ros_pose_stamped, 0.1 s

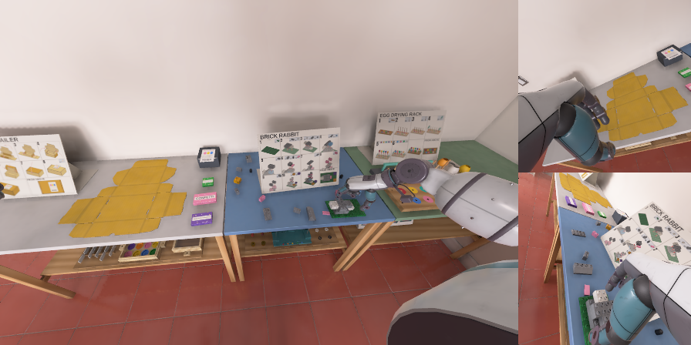R 478 -541 105, 0 -1 -100, 78 62 0, 50, tips 21 10 153, 21 107 155, 9 54 93. L 589 478 394, 1 0 -100, -100 0 -1, 36, tips 21 -30 154, 30 -86 154, 5 -87 154. Base. Camera 169 -26 711, 69 -23 -69, -32 -95 0
right_pose: {position: {x: 0.4777, y: -0.5407, z: 0.1046}, orientation: {x: 0.434, y: 0.901, z: -0.003, w: 0.003}}
right_gripper: {position: 0.0504}
right_thumb: {thumb_x: 0.0212, thumb_y: 0.0096, thumb_z: 0.1530}
right_index: {index_x: 0.0214, index_y: 0.1066, index_z: 0.1546}
right_middle: {middle_x: 0.0087, middle_y: 0.0542, middle_z: 0.0930}
left_pose: {position: {x: 0.5889, y: 0.4781, z: 0.3938}, orientation: {x: -0.708, y: 0.706, z: -0.004, w: 0.002}}
left_gripper: {position: 0.0357}
left_thumb: {thumb_x: 0.0207, thumb_y: -0.0302, thumb_z: 0.1536}
left_index: {index_x: 0.0299, index_y: -0.0860, index_z: 0.1543}
left_middle: {middle_x: 0.0054, middle_y: -0.0866, middle_z: 0.1542}
base: {forward: 0.0000, left: 0.0000, turn_left: 0.000}

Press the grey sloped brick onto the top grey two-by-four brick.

right_pose: {position: {x: 0.4749, y: -0.5302, z: 0.1036}, orientation: {x: 0.350, y: 0.937, z: -0.003, w: 0.004}}
right_gripper: {position: 0.0506}
right_thumb: {thumb_x: 0.0211, thumb_y: 0.0096, thumb_z: 0.1529}
right_index: {index_x: 0.0214, index_y: 0.1068, index_z: 0.1546}
right_middle: {middle_x: 0.0080, middle_y: 0.0542, middle_z: 0.0931}
left_pose: {position: {x: 0.5889, y: 0.4779, z: 0.3938}, orientation: {x: -0.708, y: 0.706, z: -0.004, w: 0.002}}
left_thumb: {thumb_x: 0.0208, thumb_y: -0.0302, thumb_z: 0.1537}
left_index: {index_x: 0.0299, index_y: -0.0868, index_z: 0.1543}
base: {forward: 0.0001, left: -0.0001, turn_left: 0.000}
